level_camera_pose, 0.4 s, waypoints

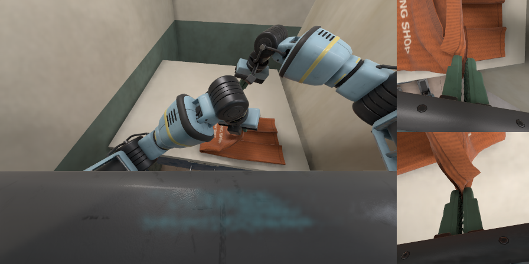R 181 370 495, -15 96 22, -97 -19 15, 4. L 152 370 281, 44 86 28, 86 -30 -41, 5. Base. Head 0 54. Camera 714, 0 81 58, 100 0 0
R545592374485596522403481515004 L538592320544586528586470459005 B500500500 E500500

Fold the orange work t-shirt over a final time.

R536592375483596521402481508001 L532593321542586531588470464007 B505501465
